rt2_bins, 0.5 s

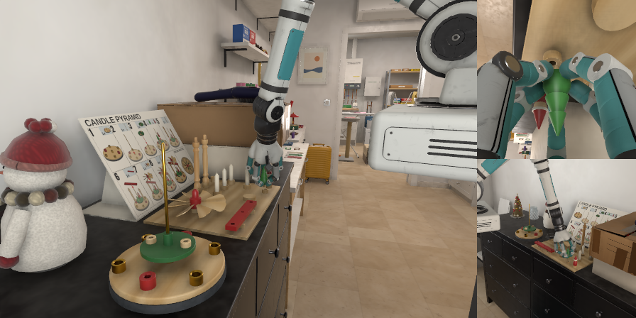R 516 -191 1017, 19 -32 -93, 89 -35 30, 24, tips 0 -19 146, 18 -6 146, 12 16 146, -12 16 146, -18 -6 146. Base. Camera 113 638 1291, 50 -84 -22, -86 -52 0

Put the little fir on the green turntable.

0 118 204 153 130 130 153 241 128 128 128 128 128 128 128 128 128 128 128 128 128 128 128 128 128 128
